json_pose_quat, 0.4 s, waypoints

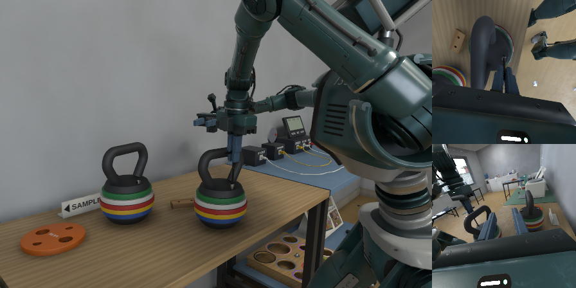R 476 -326 264, 25 97 -1, 97 -25 0, 34. L 349 -89 208, 2 -3 -100, -74 67 -4, 6. Base. Camera 304 751 412, 11 -97 -20, -99 -12 3
{"right": {"position": [0.476, -0.326, 0.264], "rotation": [0.430, -0.561, -0.436, -0.557], "gripper": 0.034}, "left": {"position": [0.349, -0.089, 0.208], "rotation": [0.005, -0.404, 0.915, -0.020], "gripper": 0.006}, "base": [0.000, 0.000, 0.000]}

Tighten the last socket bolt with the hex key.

{"left": {"position": [0.348, -0.089, 0.210], "rotation": [0.004, -0.394, 0.919, -0.019], "gripper": 0.000}}
